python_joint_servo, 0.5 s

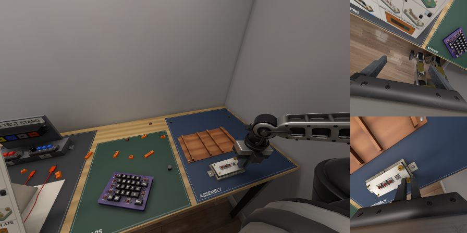R joints 66 108 -94 130 -103 65 54, 226 -419 859, 0 0 -100, -48 -88 0, 11. L joints 0 115 16 129 -61 87 -139, 297 314 1081, 0 0 -100, 0 -100 0, 110. Torso joints 412. Base. Head -29 36. Camera 117 -42 1301, 71 -39 -58, -48 -88 0
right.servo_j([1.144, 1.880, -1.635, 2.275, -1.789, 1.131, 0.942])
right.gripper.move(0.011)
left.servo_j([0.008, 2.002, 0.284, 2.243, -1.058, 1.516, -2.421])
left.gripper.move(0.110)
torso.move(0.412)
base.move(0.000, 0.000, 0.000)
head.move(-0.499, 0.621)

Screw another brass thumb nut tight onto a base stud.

right.servo_j([1.226, 1.885, -1.699, 2.276, -1.797, 1.157, 2.112])
right.gripper.move(0.006)
left.servo_j([0.009, 2.003, 0.286, 2.242, -1.056, 1.517, -2.421])
head.move(-0.498, 0.621)
